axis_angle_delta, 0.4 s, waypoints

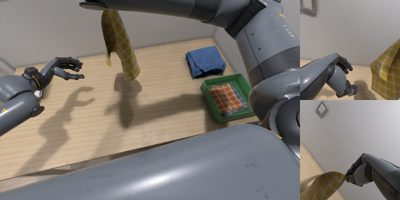R 566 -26 451, 24 -23 -94, 97 12 22, 0, tips 15 44 123, 24 51 125, 6 51 126, -13 47 121. L 544 169 219, 9 -79 -60, -99 -10 -1, 44, tips 17 -17 123, 26 -77 125, 6 -77 125, -15 -77 121. Base. Camera 111 -16 667, 44 -12 -89, -26 -96 0

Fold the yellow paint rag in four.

right position: 0.0 0.0 0.0; rotation: 0.16 -0.90 -0.40 0.1; gripper: 0.0; thumb: 0.6 2.8 -1.3; index: -0.2 -1.7 -0.8; middle: 0.0 -1.1 -0.6; ring: 0.0 0.0 0.0
left position: -1.2 -0.8 0.4; rotation: -0.18 -0.02 0.98 10.8; gripper: 4.4; thumb: 0.0 0.0 0.0; index: 0.0 0.0 0.0; middle: 0.0 0.0 0.0; ring: 0.0 0.0 0.0
base: 0.0 0.0 0.0
